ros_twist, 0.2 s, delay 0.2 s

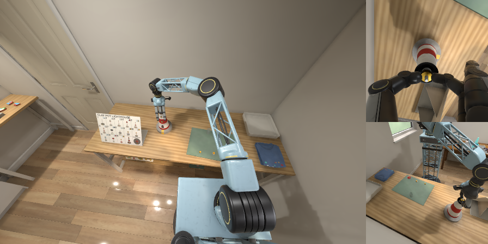R 798 434 266, -1 0 -100, -99 -15 1, 19, tips 0 -23 157, 30 102 174, 0 19 159, -30 94 176. Camera 16 206 1085, 63 2 -78, 3 -100 0

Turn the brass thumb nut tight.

twist: {linear: {x: 0.000, y: 0.005, z: 0.002}, angular: {x: 0.00, y: 0.03, z: -0.59}}
gripper: {position: 0.004}
thumb: {thumb_x: 0.000, thumb_y: 0.000, thumb_z: 0.000}
index: {index_x: 0.000, index_y: 0.000, index_z: 0.000}
middle: {middle_x: 0.000, middle_y: 0.000, middle_z: 0.000}
ring: {ring_x: 0.000, ring_y: 0.000, ring_z: 0.000}
